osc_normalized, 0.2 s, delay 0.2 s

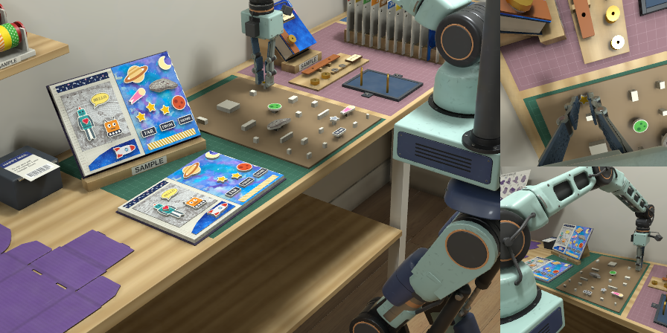R 666 -134 39, -1 0 -100, -100 0 1, 21. Base. Camera -633 1444 917, 57 -66 -49, -77 -63 -4

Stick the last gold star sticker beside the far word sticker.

[-0.040, 0.077, 0.073, 0.000, 0.000, 0.000, 0.75, 0.000, 0.000, 0.000]
